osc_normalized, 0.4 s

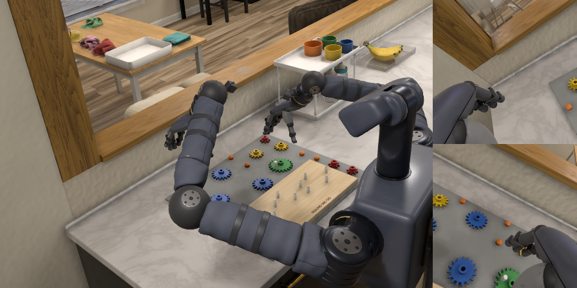R 530 -303 193, -3 24 -97, 99 -14 -7, 96, tips 15 -12 123, 21 106 124, 4 106 125, -13 107 122, -28 104 102. L 585 65 334, 0 0 -100, -100 0 0, 96, tips 15 12 123, 21 -106 124, 4 -106 125, -13 -107 122, -28 -104 102. Base. Camera -274 998 1109, 55 -66 -52, -80 -59 -10

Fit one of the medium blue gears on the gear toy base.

[0.150, 0.200, -0.029, -0.198, -0.035, 0.093, -1.00, 0.000, 0.000, 0.000, 0.000, 0.000, 0.000, 0.000, 0.000, 0.000, 0.000, 0.000, 0.000, 0.000, 0.000, 0.000, 0.000, 0.000, 0.000, 0.000, 0.000, 0.000, -1.00, 0.000, 0.000, 0.000, 0.000, 0.000, 0.000, 0.000, 0.000, 0.000, 0.000, 0.000, 0.000, 0.000, 0.000, 0.000, 0.000, 0.000, 0.000]
